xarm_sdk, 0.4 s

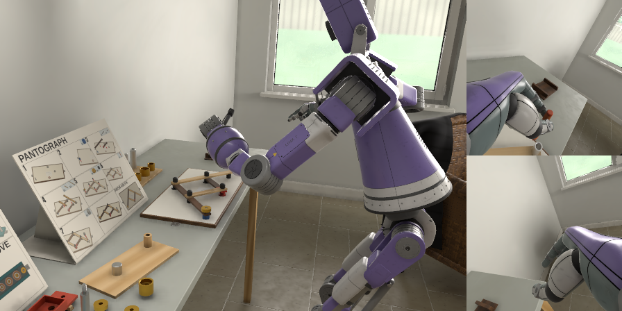R 395 -483 1001, 79 21 -58, 25 -97 0, 19, tips 15 23 124, 15 71 126, 7 44 74, -10 40 66. L 506 -90 968, -38 -72 -58, -88 47 0, 0, tips 15 -36 124, 16 -57 126, 6 -45 62, -10 -43 55. Base. Camera -103 1367 1422, 36 -88 -30, -92 -39 4
right.set_servo_cartesian([394.7, -482.9, 1000.8, -179.6, -54.8, 14.2])
right.set_gripper_position(170)
right.move_thumb(15.1, 23.2, 124.2)
right.move_index(15.0, 71.0, 125.6)
right.move_middle(6.6, 43.7, 74.1)
right.move_ring(-9.8, 39.8, 65.8)
left.set_servo_cartesian([506.2, -90.3, 967.7, 179.9, -54.9, -117.9])
left.set_gripper_position(0)
left.move_thumb(15.1, -36.3, 124.3)
left.move_index(15.9, -56.9, 125.5)
left.move_middle(6.4, -44.9, 62.3)
left.move_ring(-10.2, -43.0, 55.4)
base.move(0.0, 0.0, 0.0)

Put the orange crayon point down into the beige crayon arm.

right.set_servo_cartesian([394.6, -482.9, 1000.8, -179.6, -54.8, 14.2])
right.set_gripper_position(165)
right.move_thumb(15.0, 23.3, 124.2)
right.move_index(14.6, 71.5, 124.9)
right.move_middle(6.5, 43.5, 73.5)
right.move_ring(-9.8, 39.8, 65.9)
left.set_servo_cartesian([494.7, -101.8, 960.3, 177.5, -54.3, -115.9])
left.move_thumb(16.3, -46.5, 121.2)
left.move_index(17.2, -47.4, 122.4)
left.move_middle(6.3, -44.9, 62.1)
left.move_ring(-10.1, -43.1, 55.3)
base.move(0.1, -0.1, 0.0)
